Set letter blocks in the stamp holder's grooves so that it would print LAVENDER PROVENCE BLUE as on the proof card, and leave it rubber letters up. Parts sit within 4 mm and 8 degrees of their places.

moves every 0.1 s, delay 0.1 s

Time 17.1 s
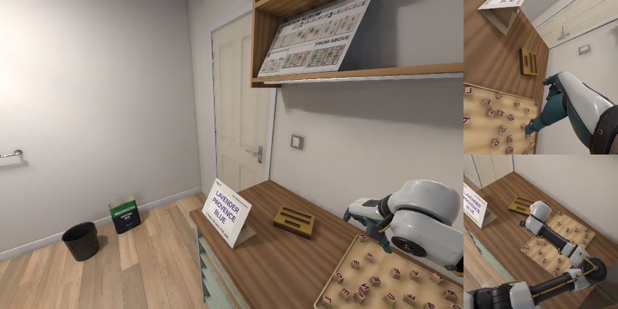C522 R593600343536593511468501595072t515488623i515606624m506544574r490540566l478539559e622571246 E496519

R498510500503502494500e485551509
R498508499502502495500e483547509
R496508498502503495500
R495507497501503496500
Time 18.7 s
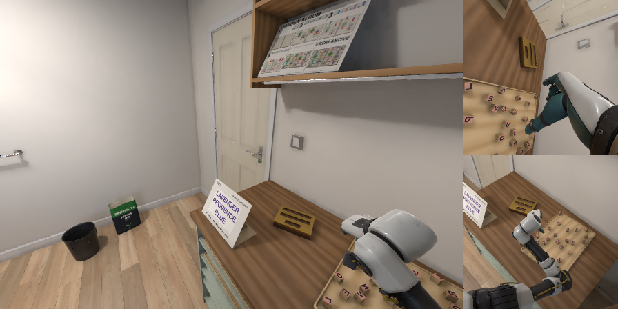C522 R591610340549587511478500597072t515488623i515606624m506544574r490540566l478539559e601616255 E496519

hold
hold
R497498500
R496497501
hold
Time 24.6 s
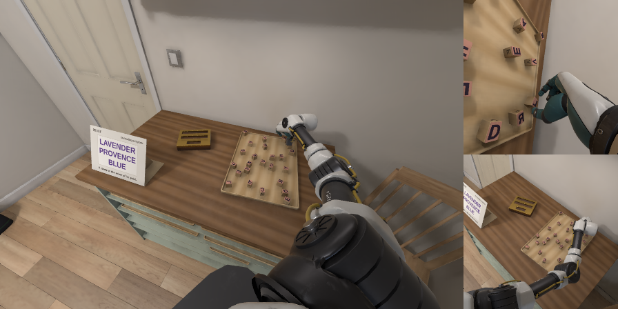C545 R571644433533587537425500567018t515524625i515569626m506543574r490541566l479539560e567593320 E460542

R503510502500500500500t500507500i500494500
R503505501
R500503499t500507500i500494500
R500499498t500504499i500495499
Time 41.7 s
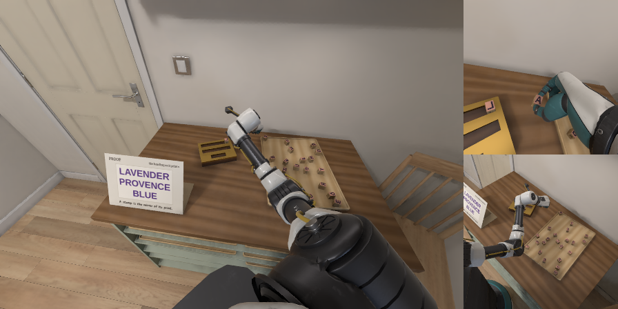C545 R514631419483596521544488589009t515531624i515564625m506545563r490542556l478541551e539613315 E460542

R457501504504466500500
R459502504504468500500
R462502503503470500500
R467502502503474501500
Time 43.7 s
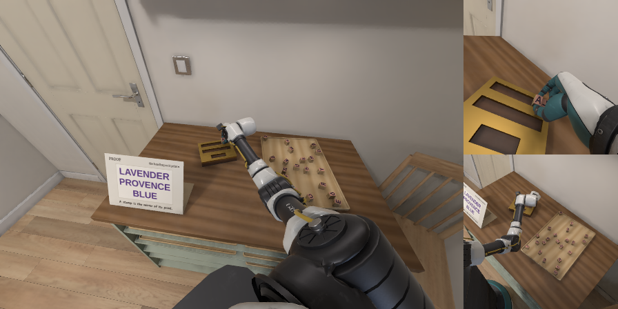C545 R488642422470595510476482595009t515531624i515564625m506545563r490542556l478541551e533612317 E460542

R500503504488500497500
R500502503489500497500
R501499502493500498500
hold
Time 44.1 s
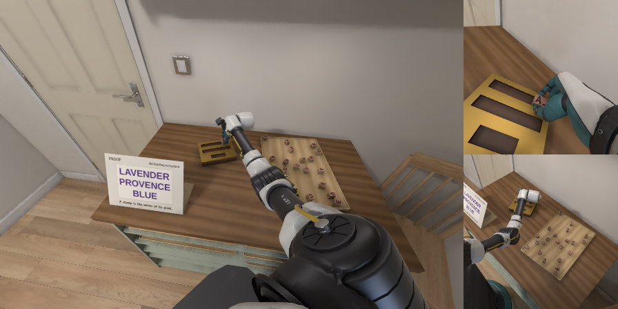C545 R488644423474596496475497597009t515531624i515565625m506545563r490542556l478541551e527606323 E460542

hold
R501498498500500499500
hold
hold
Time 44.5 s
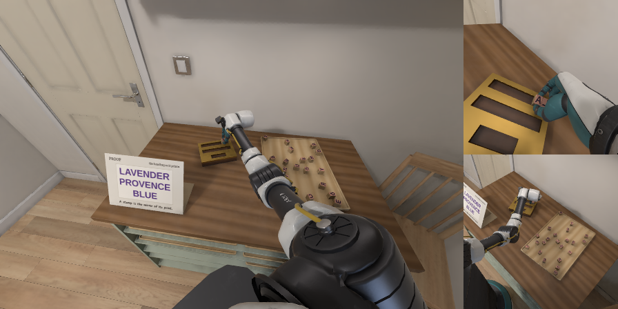C545 R489644423474597495475499597009t515531624i515565625m506545563r490542556l478541551e525604324 E460542

R500498499t501508498i501492498
Rt500501500i500499500
Rt500498500i500502500
Rt500498500i500503500
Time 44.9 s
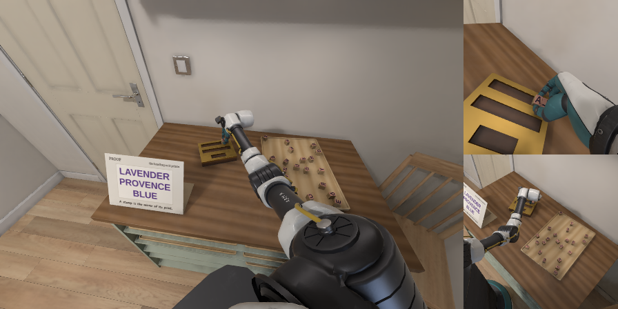C545 R489644424475597495475499597011t515530624i515566625m506545563r490542556l478541551e525604324 E460542

hold
Ri500501500
R500497498t500498500m500499504r500499502l500499502
Rt500497500m500499506r500498506l500499503
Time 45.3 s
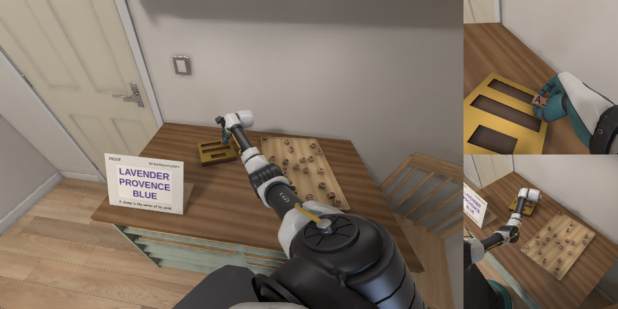C545 R489644424475597495475499597013t515528624i515568625m506545563r490542556l478541551e525604324 E460542

R500493498m500500505
R500488498m500500504l501499505
R501481498m500501504r500500502
R503475499m500500502r500500502l501499504
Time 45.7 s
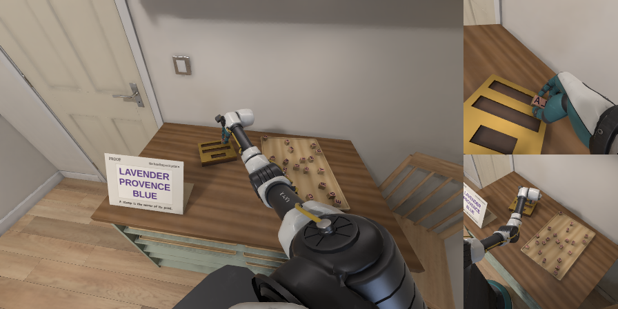C545 R489642423475597495475499597016t515526624i515569625m506544569r490540562l479539556e525604324 E460542

R510474499501499499500t500498500i500501500m500500502r500500502l500500502
R520477500501499497500m500500502r500500502
R533485500501499494500m500500502r500500502l500500501
R544491502502499492500m500500502
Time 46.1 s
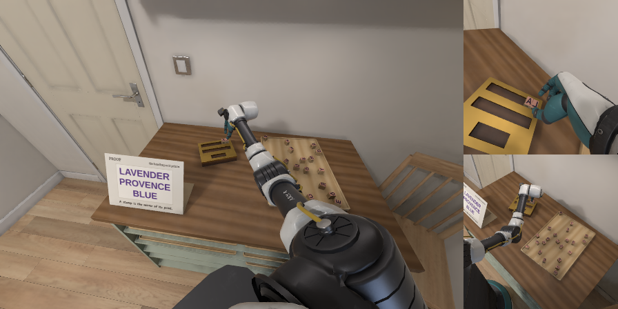C545 R494633424477597495475499597018t515524624i515570625m506544572r490540565l478539559e529602325 E460542

R552496502502498491500
R557498502502497490500
R559500502503497490500m500500501
R559501502503498489500
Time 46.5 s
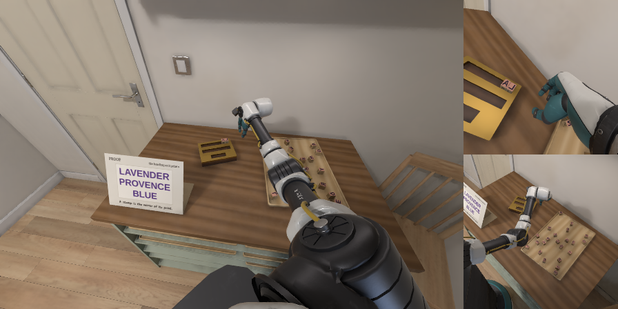C545 R514633425489599497472499596018t515524624i515570625m506544573r490540566l479539560e539600326 E460542

R558502502503498489500
R559503502503498489500
R559505501503498490500
R558506501504498490500
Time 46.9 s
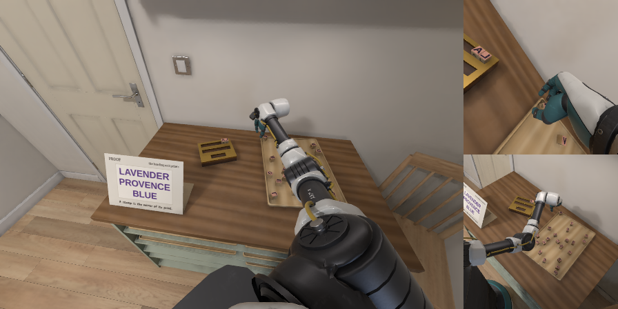C545 R537635427503600501469500595018t515524624i515570625m506544574r490540566l479539560e551598325 E460542

R557507501504498490500
R556508502503498490500
R552508502503498491500
R545507501503498492500
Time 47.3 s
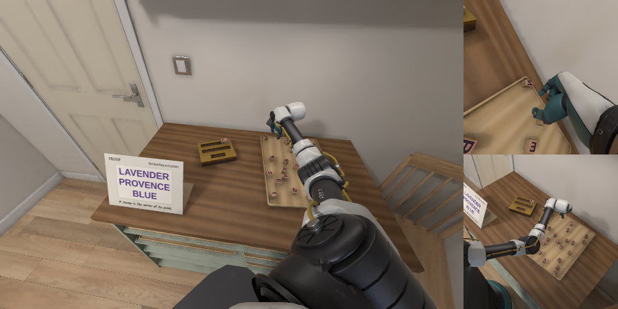C545 R559638429516599506466500594018t515524624i515570625m506544574r490540566l479539560e560594323 E460542

R535505499502498493500
R525503499502499495500
R513501499
R505499498
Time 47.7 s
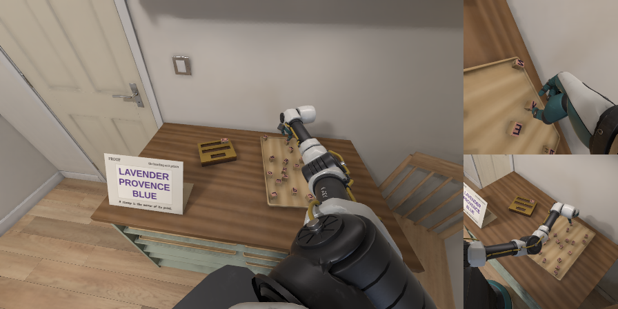C545 R572641429524597509464500593018t515524624i515570625m506544574r490540566l479539560e562592323 E460542

hold
hold
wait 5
R500502496
R501506496
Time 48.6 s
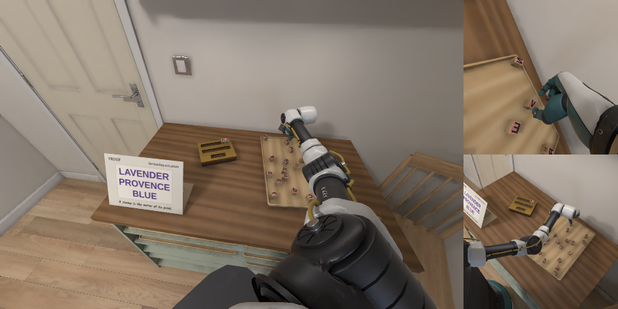C545 R573641429524597509464500593018t515524624i515570625m506544574r490540566l479539560e563592323 E460542

R502510497500499499500
R502510498
R502510499
R502509499t501505500i500495500
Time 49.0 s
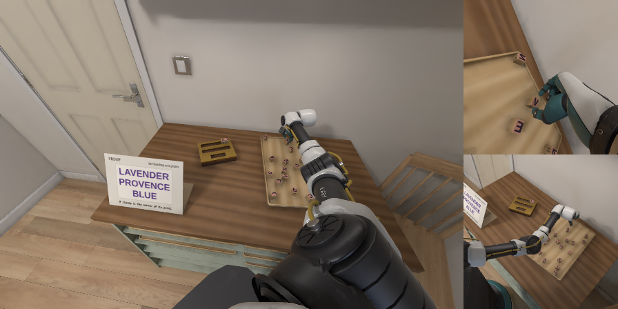C545 R574645429524597509464500593018t515524624i515570625m506544574r490540566l479539560e561592323 E460542

R501506498t500501500i500499500
R500502497t501506499i501494499m500500499r500500499l500500499
Rt500503500i500496500m500500501r500500501l501500500
R500498497t500502501m500500501
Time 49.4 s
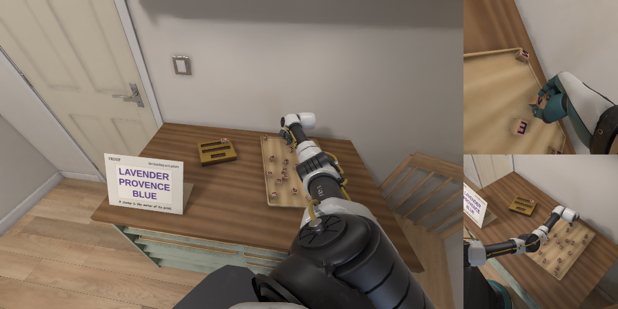C545 R575648430524597509464500593012t515528624i516566625m506544574r490540565l479539559e559592324 E460542

Rt500499500i500499500
Rt501507498i501493498m500500498r500501498l500500498
Rt501514496i502488496m500500497r500500497
Rt501515496i502487496m500500497r500500497l500500497
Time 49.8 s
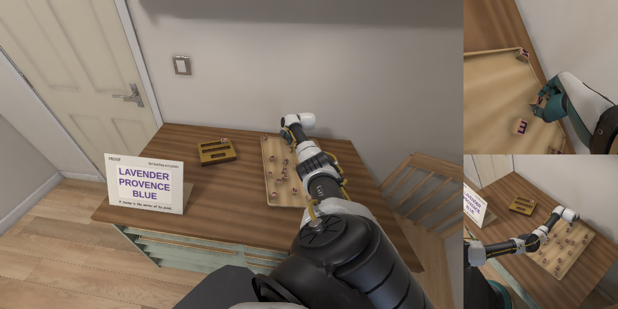C545 R575648430525597509464500593011t515528624i516564625m506544574r490540566l479539559e559592325 E460542

Rt501516496i502485496m500500497r500500497l501500497
R499493497m500500497r500500497
R499485497i502485495m500500497r500500497l501501498
R498475497m500500497r500500497l500500498
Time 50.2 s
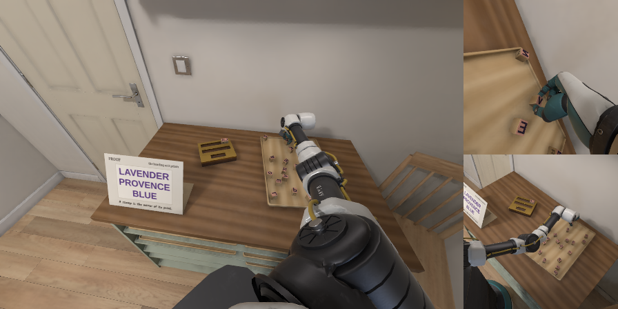C545 R575647430524597509463500593009t515530624i516564625m506544570r490540561l479539555e560592324 E460542

R496467496
R488465496501501501500m500500497r500501497l500500498
R477469495502501501500
R463478494502501501500m500500497
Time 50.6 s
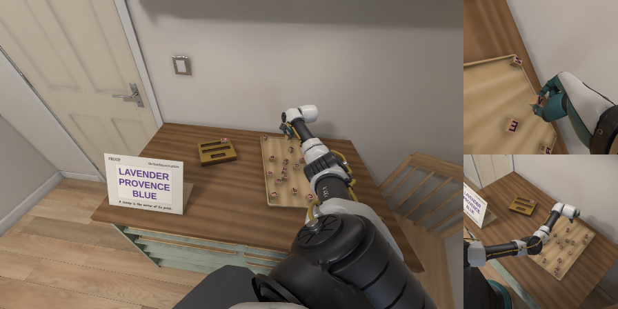C545 R573638429524596510464500593009t515530624i516563625m507544567r490540559l479539553e564591322 E460542

R451486493503501501500t502515495r499501499l500501499
R442492493503502501500
R436494492504502502500m500501499r500501499l500501499
R434494492504502502500
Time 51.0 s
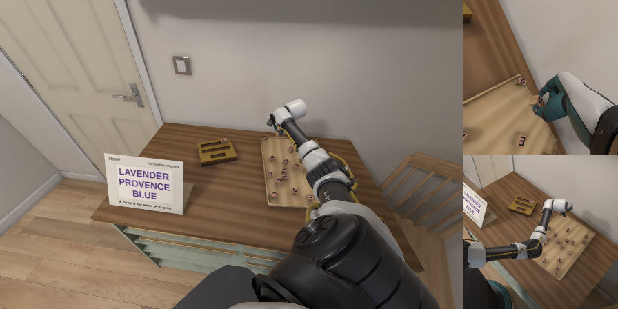C545 R553632427524596513466495594009t515530624i516563625m507544564r490541557l479540552e562597320 E460542

R434495492504502501500
R432496492504502501500r499501499l500501500
R432498492504502501500
R434500492504502501500
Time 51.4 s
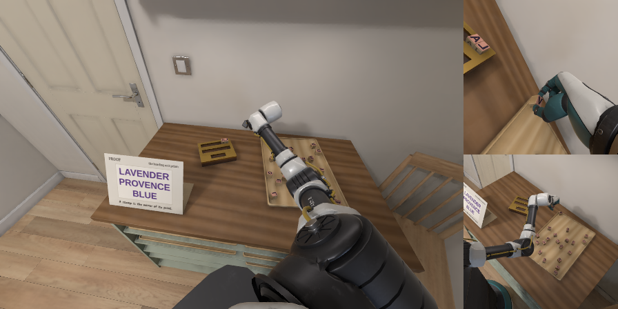C545 R531631425522596517468490594009t515530624i516563625m507545563r490542556l478541551e551605320 E460542

R434501492504501501500
R434502492504501501500
R436502493504502501500
R442503493503502501500
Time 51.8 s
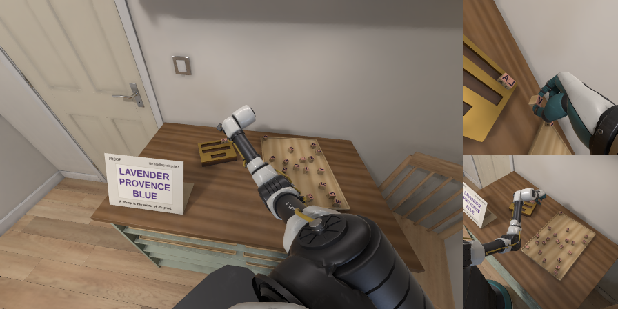C545 R506631423521595522470485594009t515530624i516563625m507545563r489543556l478542551e530611318 E460542

R448503494503501501500
R460502494503501500500
R472501496
R485500497
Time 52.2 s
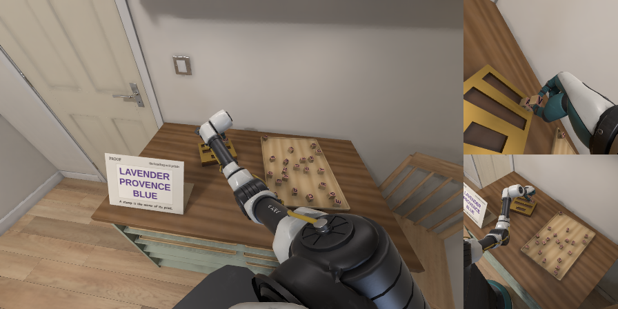C545 R485633421521594525473481594009t515530624i516563625m507545563r489543556l478542551e511612315 E460542

R494499498501500501500
hold
hold
hold
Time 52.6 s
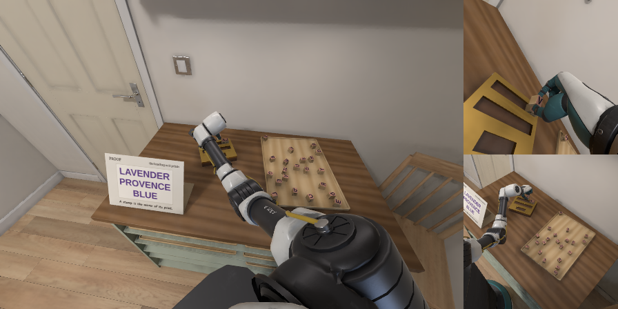C545 R482634421520594526473480594009t515530624i516563625m507545563r489543556l478542551e510612314 E460542

hold
R500498499
hold
hold
R500498499
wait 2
R501506499500501500500
R502513499501502501500
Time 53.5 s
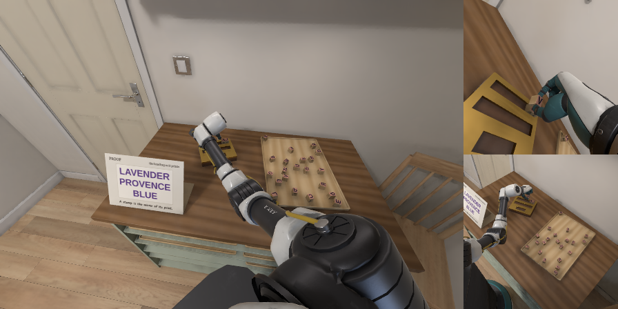C545 R482634421520594526473480594009t515530624i516563625m507545563r489543556l478542551e510612315 E460542

R503518499
R502514499
R501509498
R500504498500500500500
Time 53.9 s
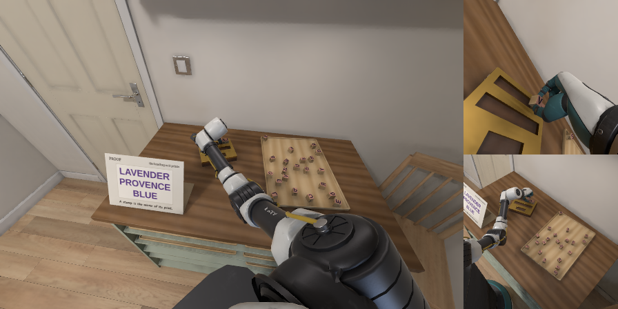C545 R483640421520594526475479595009t515530624i516563625m507545563r489543556l478542551e511613313 E460542

R500502497499500500500
R501502497497500499500
R501502499493500498500
R500502502490500497500
